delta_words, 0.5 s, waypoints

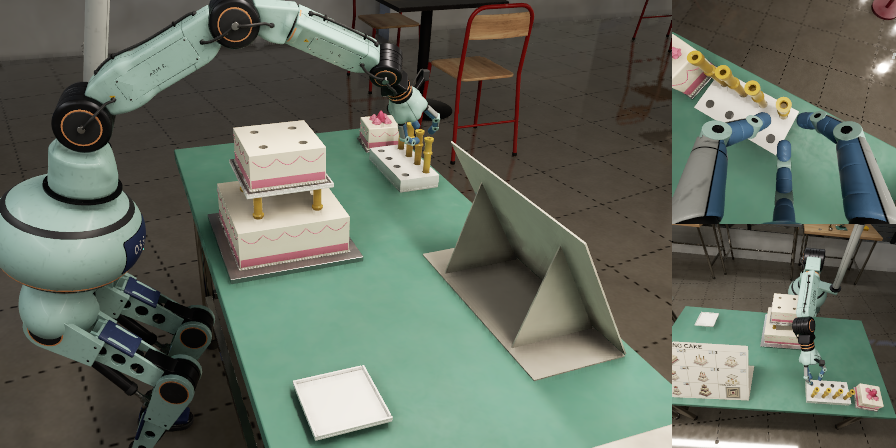R 221 616 1556, 42 79 45, 37 30 -88, 34, tips 0 -26 147, 22 13 147, -21 12 147. Base. Camera 779, 1 50 87, 100 -1 0

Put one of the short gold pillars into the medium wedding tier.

R right 22 down 51 away 26 tipaway 1 cw 1 tipright 1 open 1t500500500i500500500m500500500 B500500500
